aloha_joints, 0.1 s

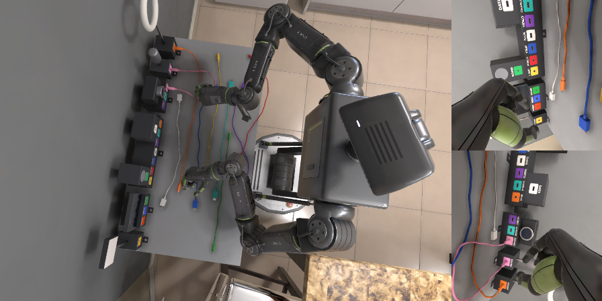R joints 59 49 -85 129 1 -91 25, 475 -221 147, 47 -66 -59, 82 58 0, 8, tips 15 31 124, 15 63 125, 7 44 74, -10 40 66, -21 39 59. L joints 30 20 -55 118 -26 -106 1, 464 171 127, 26 77 -58, -94 34 3, 19, tips 15 -23 124, 15 -70 126, 6 -44 75, -10 -40 66, -21 -40 59. Torso joints 444. Base. Camera 340 145 1131, 2 -14 -99, -99 -15 1
[0.519, 0.345, -0.952, 2.062, -0.455, -1.855, 0.023, 0.20, 0.015, -0.023, 0.124, 0.015, -0.070, 0.126, 0.006, -0.044, 0.075, -0.010, -0.040, 0.066, -0.021, -0.040, 0.059, 1.031, 0.852, -1.475, 2.259, 0.016, -1.585, 0.444, 0.08, 0.015, 0.031, 0.124, 0.015, 0.063, 0.125, 0.007, 0.044, 0.074, -0.010, 0.040, 0.066, -0.021, 0.039, 0.059, 0.444, 0.000, 0.000, 0.000]

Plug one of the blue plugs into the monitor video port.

[0.514, 0.341, -0.949, 2.048, -0.467, -1.863, 0.036, 0.20, 0.015, -0.022, 0.124, 0.015, -0.071, 0.126, 0.006, -0.044, 0.074, -0.010, -0.040, 0.066, -0.021, -0.040, 0.060, 1.031, 0.852, -1.475, 2.258, 0.016, -1.585, 0.444, 0.08, 0.014, 0.030, 0.124, 0.015, 0.063, 0.125, 0.007, 0.044, 0.075, -0.010, 0.040, 0.065, -0.021, 0.039, 0.059, 0.444, 0.000, 0.000, 0.000]
